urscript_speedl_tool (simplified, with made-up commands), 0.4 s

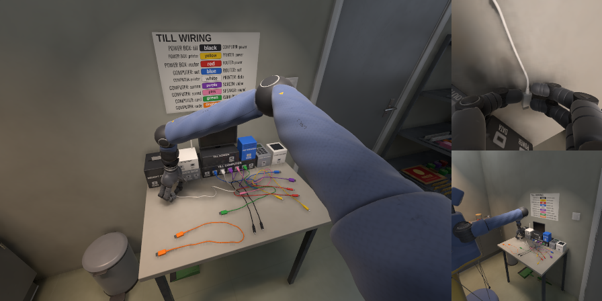R -263 687 657, -9 100 4, -48 -1 -88, 12, tips 0 -18 159, 15 16 160, -15 17 160. Base. Head -17 32. Camera 1494, 0 54 84, 100 0 0

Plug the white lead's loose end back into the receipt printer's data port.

speedl(in_tool([0.000, 0.001, -0.001, 0.15, 0.01, 0.00]), a=5)
rq_move(229)
set_thumb([0.000, -0.004, 0.000])
set_index([0.000, 0.004, 0.002])
set_middle([0.000, 0.004, 0.002])
set_base([0.000, 0.000, 0.000])
set_head([0.00, 0.00])
